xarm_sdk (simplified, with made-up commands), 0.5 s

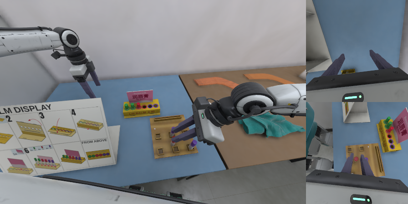R 335 -54 108, -1 50 -87, 100 2 0, 28. L 530 390 118, 1 1 -100, 96 27 1, 102. Base. Head 8 48. Camera 148 11 499, 66 9 -74, 14 -99 0
right.set_servo_cartesian([334.6, -53.7, 108.2, 179.9, -30.0, 91.2])
right.set_gripper_position(187)
left.set_servo_cartesian([530.3, 390.2, 118.5, 179.2, -0.3, 105.6])
left.set_gripper_position(675)
base.move(0.0, 0.0, 0.0)
head.move(8.1, 48.0)

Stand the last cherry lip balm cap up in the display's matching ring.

right.set_servo_cartesian([333.7, -54.9, 84.5, 180.0, -30.0, 91.2])
left.set_servo_cartesian([530.3, 390.1, 118.6, 179.2, -0.3, 105.6])
base.move(-0.1, 0.0, 0.0)
head.move(8.0, 47.9)
